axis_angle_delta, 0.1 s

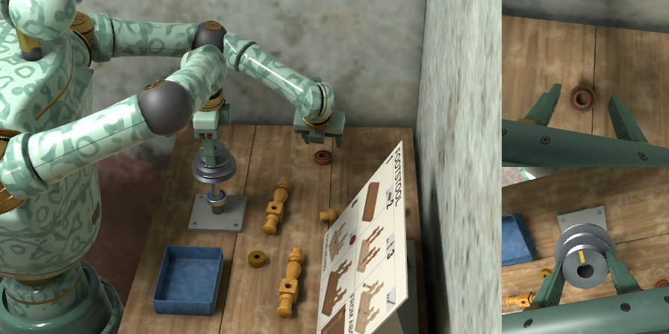R 401 103 940, 0 0 -100, 0 100 0, 56. L 634 312 820, 8 49 -87, 98 -17 -1, 66. Base. Camera 659 -1313 1992, -10 79 -61, 100 8 -5

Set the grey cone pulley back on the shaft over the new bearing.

right position: 0.1 0.0 -1.2; rotation: 0.13 -0.65 0.75 0.1; gripper: 4.2
left position: 0.0 0.0 0.0; rotation: 0.13 -0.24 0.96 0.1
base: 0.0 0.0 0.0
